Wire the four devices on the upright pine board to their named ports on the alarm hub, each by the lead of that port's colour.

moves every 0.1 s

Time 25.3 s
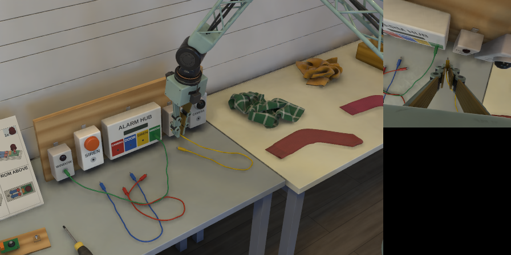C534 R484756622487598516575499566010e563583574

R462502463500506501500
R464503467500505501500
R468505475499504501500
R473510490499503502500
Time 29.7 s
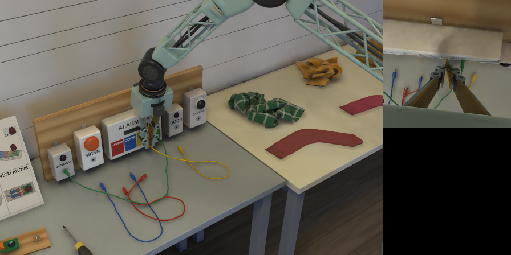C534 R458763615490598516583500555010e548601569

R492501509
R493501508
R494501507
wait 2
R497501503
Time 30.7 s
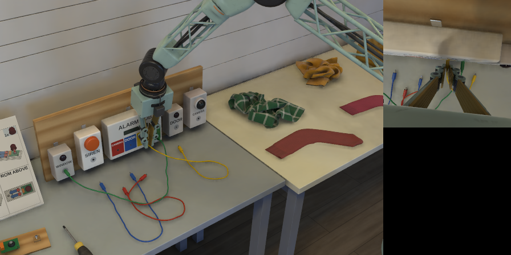C534 R458763616488598517583501556010e549600569

hold
R501500500501500499513
hold
R501499499499500500500
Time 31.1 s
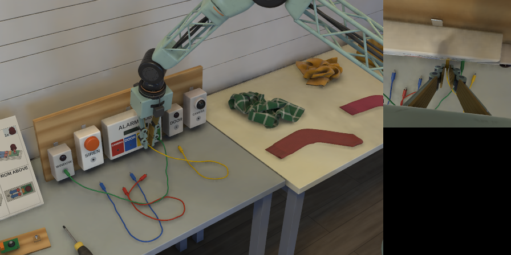C534 R458763616489598518583499555014e548601568

hold
R500499500
hold
R500500500
hold
R500500500
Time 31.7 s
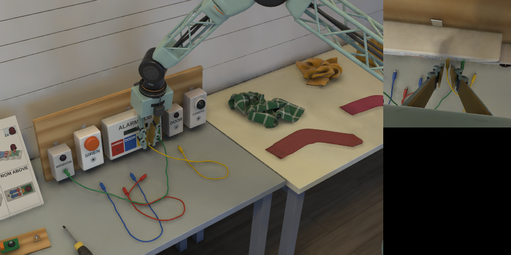C534 R458762615489598517583500555023e549600568

R502496497
R504491494
R506483487
R505480480500501500500
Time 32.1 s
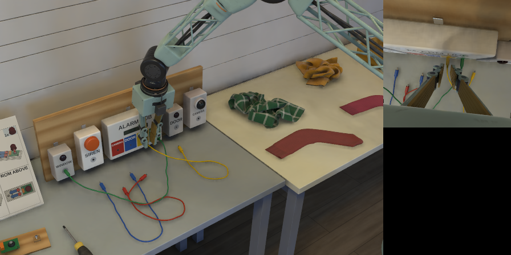C534 R459759613488598517583500555023e550596566

R497485470500502499500
R487495464500503499500
R480502460500504499500
R479503458500504499500
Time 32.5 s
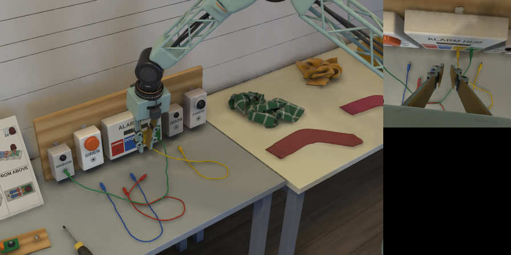C534 R455755598489598518585500552023e549594557

R480504463500503500500
R484504470500502500500
R490502480
R493501488499501501500
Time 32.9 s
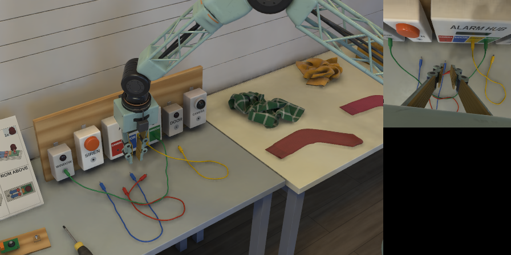C534 R449756586491598519587499549023e544597548

R497501495
R499500498
hold
hold
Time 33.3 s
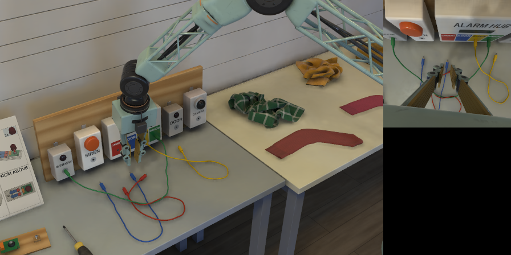C534 R448757584490598518588500548023e544597547

hold
R497504505
R495509510
R494520513
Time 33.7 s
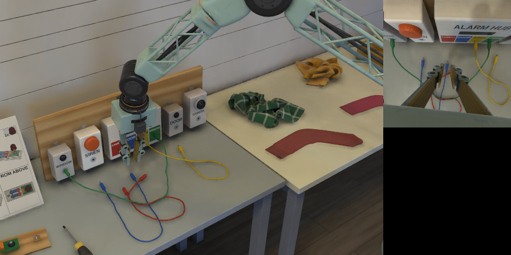C534 R447758586490598518588500548023e543599549

R495529512500501500500
R496535507
R498535503
R499525500
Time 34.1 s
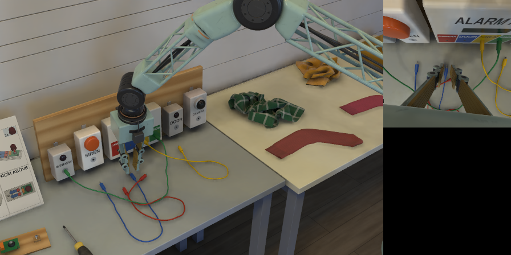C534 R445772589491598518588499547023e538610552

R500516499
R501506498
R502501497
R504500493
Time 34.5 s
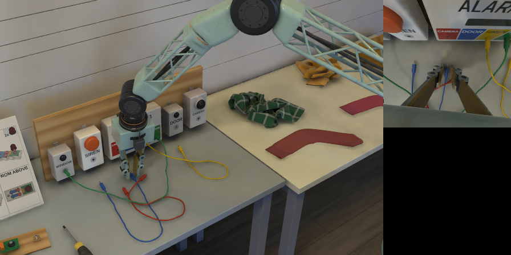C534 R445776588490598518588500547023e537612552

R506500489
R506500489
R504501492
hold
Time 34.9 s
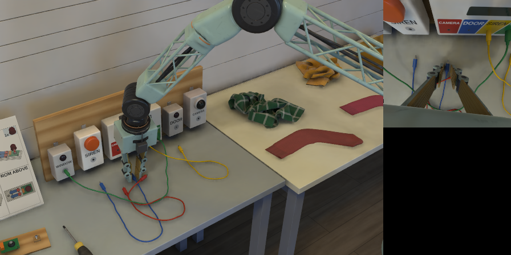C534 R447776584490598519588500547023e537610549

hold
hold
R501501500500500500477
hold
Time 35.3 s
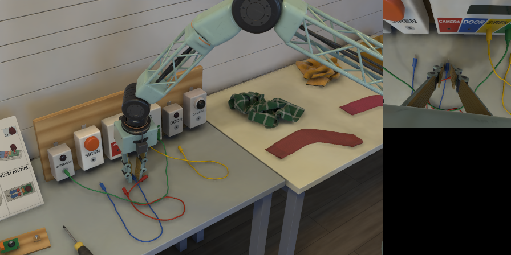C534 R448776584490598518588500547023e537610549

hold
hold
hold
hold
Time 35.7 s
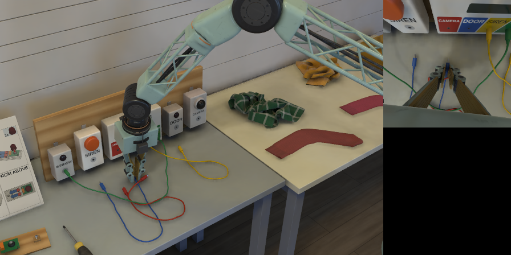C534 R448776584490598518588500547010e537610549

hold
hold
hold
hold
R500495501
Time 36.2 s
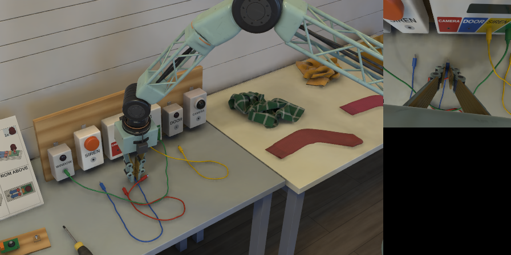C534 R448776584490598518588500547010e537610549

R501487502500499500500
R503474503
R505465505499498499500
R508460509499498499500
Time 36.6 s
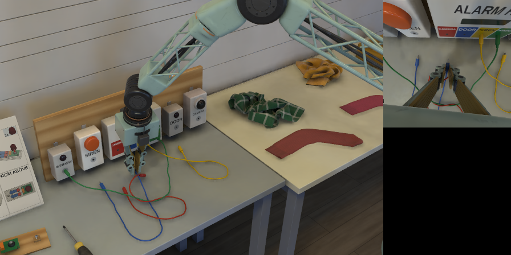C534 R448769585489598519587501549010e541602550

R513464514500498499500
R522477522500498499500
R530489530500498499500
R535499536500498499500
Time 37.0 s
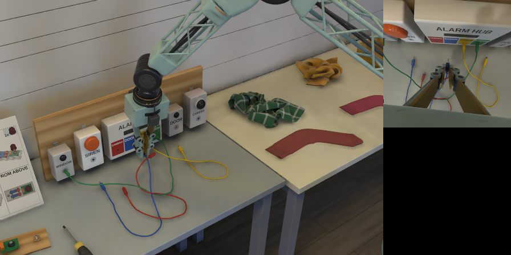C534 R458756594489598518585500552010e549592555

R537500536500498499500
R537501537500498499500
R538501537500498499500
R538501537500498499500
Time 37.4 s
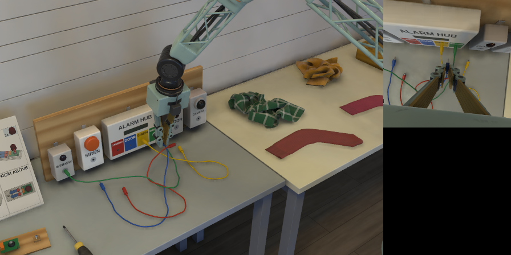C534 R474756610488598517584501555010e557586566

R537501537500498499500
R536501536500498499500
R533502535501498498500
R522508531501498499500
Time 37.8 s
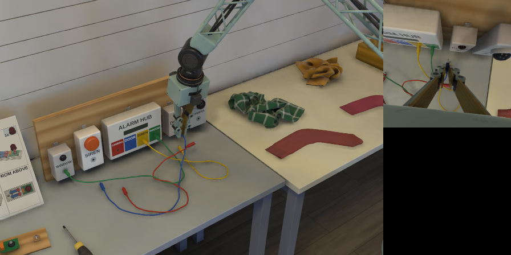C534 R489757626487598516581501558010e565582577

R510514526
R500514517
R496510510501500499500
R497504504
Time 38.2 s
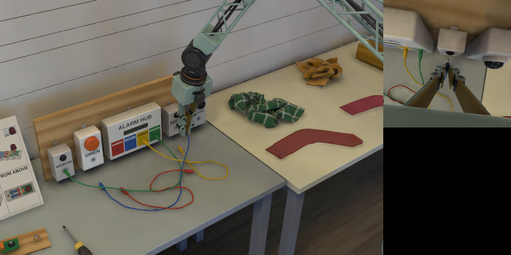C534 R491762634488598516581500559010e565587583

R499503502
hold
hold
hold
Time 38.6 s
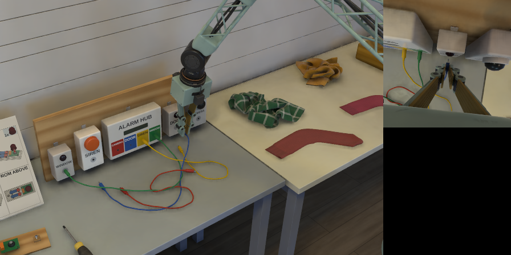C534 R490763634488598517581500559010e564588583

R498500502
R496500504
R496500506
R496500506
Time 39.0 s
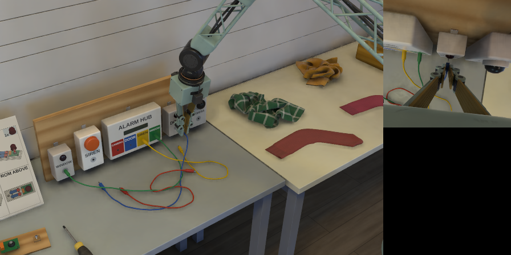C534 R489763636488598517581500559010e564589584

R495501507
R493501509
R491500512
R490502513
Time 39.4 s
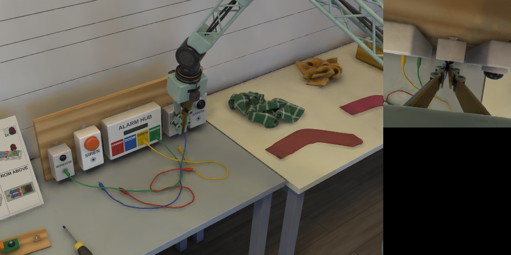C534 R487763639489598516581499559010e563591585

R493501510
R494501508
hold
hold
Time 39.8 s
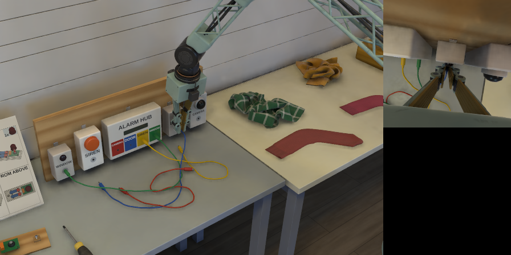C534 R486763639489598516581499559010e563592586

hold
R497501504502500502500
R499501501
R500501499
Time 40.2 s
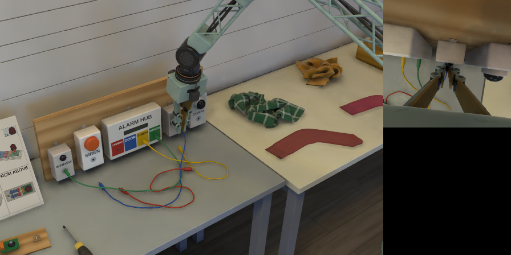C534 R487763639488598517581500559010e563591585

hold
R501500500
hold
hold
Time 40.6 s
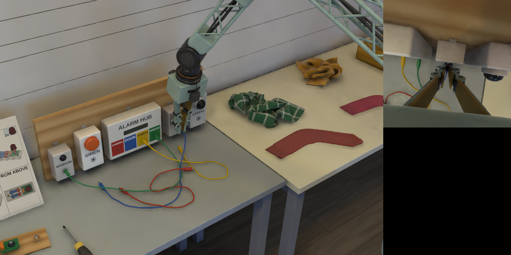C534 R487763639488598517581500559010e563591585

R500500500500500500513
hold
hold
R501498499
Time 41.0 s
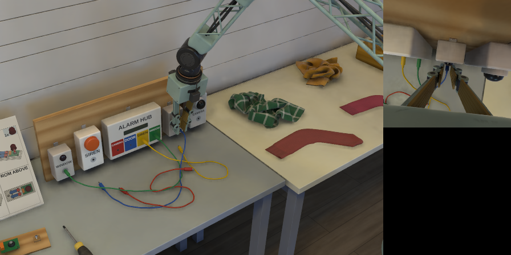C534 R487763639488598517581500559023e563591585

R503495496
R505490492
R505483485
R502479477
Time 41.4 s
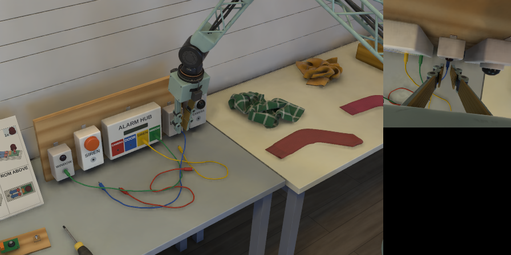C534 R488759636487598517581500559023e565586582

R491485468499498499500
R478494462499497499500
R471501458500497499500
R469502456500497500500
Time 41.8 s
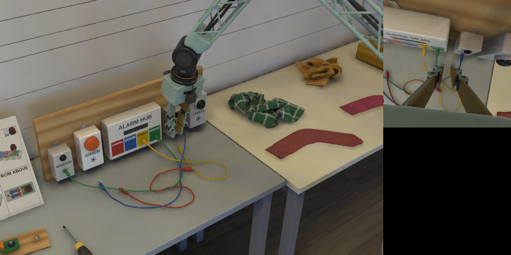C534 R481755620487598517579500562023e562583572

R468502456499497500500
R468502456499497500500
R468501455499497500500
R469501455499496501500
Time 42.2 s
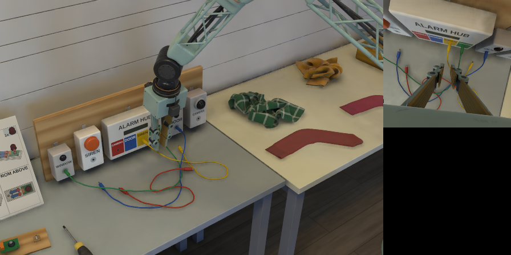C534 R467755601488598516576499565023e554587560

R468503456499496501500
R469502456500496501500
R468502456500497501500
R469501456499497501500
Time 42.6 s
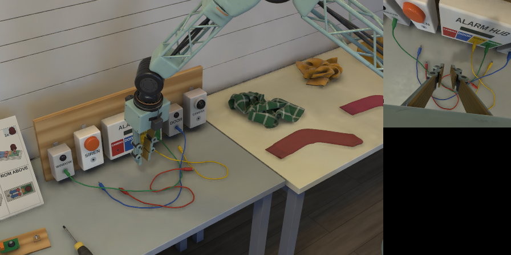C534 R454756582487598516573499568023e548591548

R472502460499497501500
R476502466499497501500
R483500476
R490501486
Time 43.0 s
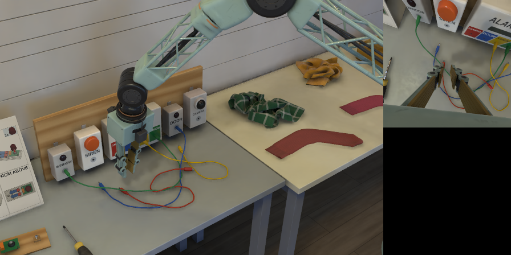C534 R444757568487598515570498571023e543596539

R495501494499499502500
R498500498
hold
R500500500
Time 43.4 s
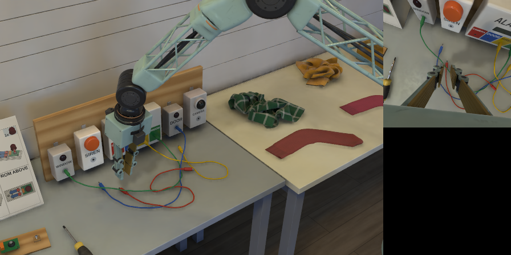C534 R442757566485598515570500572023e543596539

hold
hold
R497501505500502500500
R492504510500505500500
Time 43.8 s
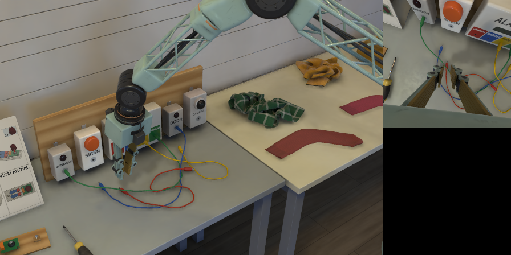C534 R442757566485598515571500571023e542597539

R487510517500508500500
R483515520500510500500
R487525516500508500500
R493533508
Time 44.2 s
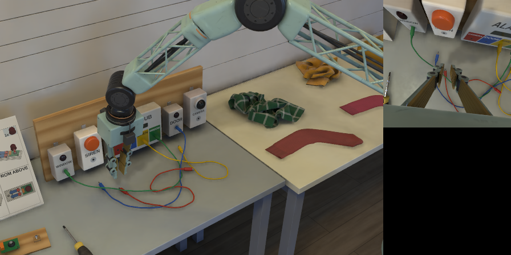C534 R436763574488598515579500562023e537607543

R498532502501501501500
R500526500
R501517499
R501510499
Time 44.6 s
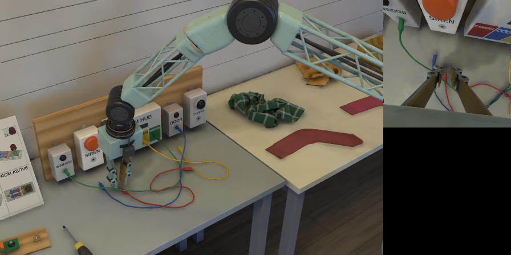C534 R436775574488598516579499561023e534615544

R501504498
R502501497
R503499496
R504500494
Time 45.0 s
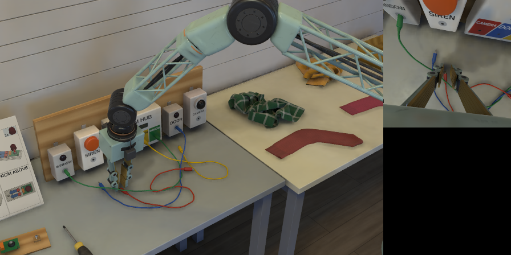C534 R436776573488598516579500561023e534615543

R507500491
R509500489
R510500487500500500500
R509500488
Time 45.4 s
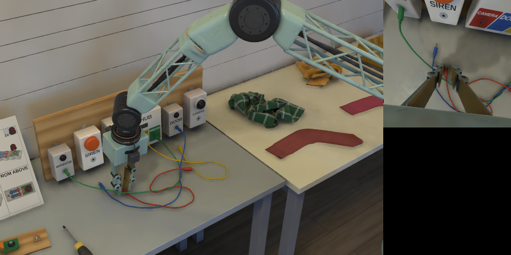C534 R440776569487598517579500561023e535611540

R508500490
R506500493
hold
hold
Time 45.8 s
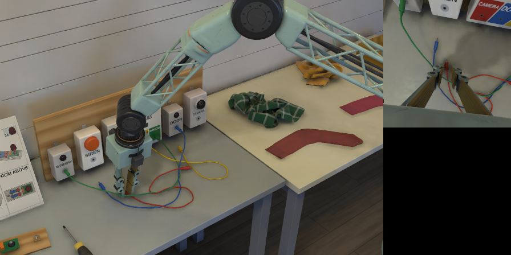C534 R443776566487598517579500561023e535609538

R500501500500500500477
hold
hold
hold
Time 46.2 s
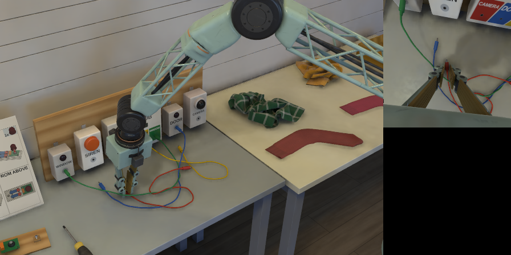C534 R443776565487598517579500561012e535609538

hold
hold
hold
hold
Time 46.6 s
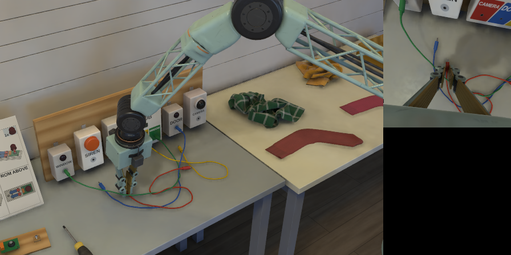C534 R443776565487598517579500561010e535609538

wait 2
R499495501
R499488503
R500476507
R500468511499501499500
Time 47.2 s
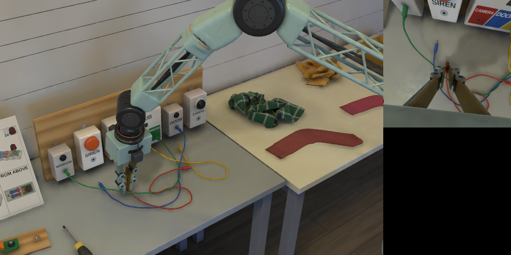C534 R442771567487598517579500561010e537606539

R500469521499501499500
R499478532500501499500
R499491543500501500500
R500498548
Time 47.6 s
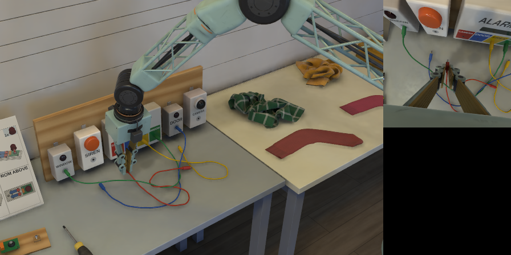C534 R442761579488598516580500560010e540602546

R498502545501501501500
R495502536
R494502523
R495503514
